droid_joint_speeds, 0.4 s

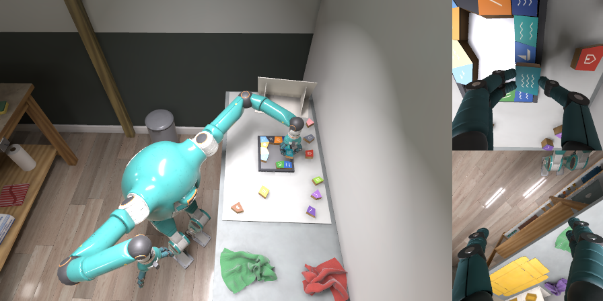R joints 155 106 -88 118 126 -115 -39, 333 -341 260, -1 0 -100, 0 100 0, 126, tips 0 -75 146, 12 74 147, -12 74 147. L joints 129 117 -105 96 -77 89 37, 398 560 77, -1 0 -100, 83 56 0, 33, tips 0 25 145, 12 -25 146, -12 -25 146. Torso joints 391. Base. Camera 756 -408 1412, -39 46 -80, 78 62 -2

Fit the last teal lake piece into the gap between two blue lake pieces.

[0.00, 0.00, 0.00, 0.00, 0.00, 0.00, 0.00, 0.00, 0.000, 0.000, 0.000, 0.000, 0.000, 0.000, 0.000, 0.000, 0.000, -0.03, -0.03, -0.01, 0.06, 0.01, -0.05, 0.17, 0.85, 0.000, 0.000, 0.000, 0.000, 0.000, 0.000, 0.000, 0.000, 0.000, 0.000, 0.000, 0.000, 0.000]
